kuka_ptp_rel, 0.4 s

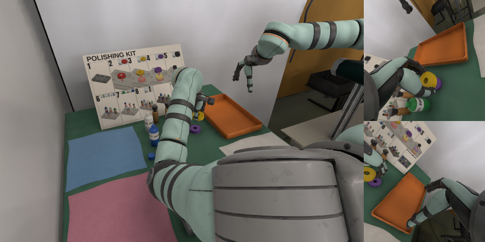R joints 96 45 -77 96 -147 90 -130, 576 -62 210, 0 0 -100, 100 0 0, 81, tips 13 -10 103, 18 89 104, 3 90 105. L joints 48 17 -14 89 66 -100 24, 586 96 103, 1 0 -100, -78 63 -1, 39, tips 12 -13 104, 18 -64 105, 3 -65 106. Torso joints 241. Base. Camera -11 349 532, 78 -25 -58, -30 -95 0

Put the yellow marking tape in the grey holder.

R: PTP_REL {A1 -0.01, A2 -0.04, A3 0.00, A4 -0.08, A5 0.01, A6 -0.02, A7 -0.03}
L: PTP_REL {A1 -6.28, A2 6.10, A3 0.12, A4 14.58, A5 18.24, A6 -9.55, A7 -3.02}
L: GRIP(24.5)
